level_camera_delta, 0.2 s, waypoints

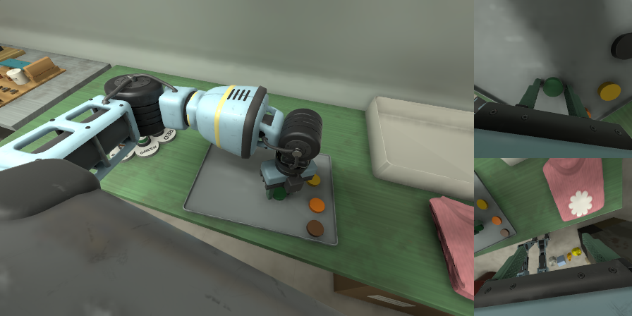R 395 231 55, 0 100 0, 91 0 -42, 110. L 112 446 240, 0 100 0, 97 0 24, 48. Base. Head 25 52. Camera 1314, 0 78 62, 100 0 0

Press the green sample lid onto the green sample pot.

R500501501 L500500500500500500483 B500500500
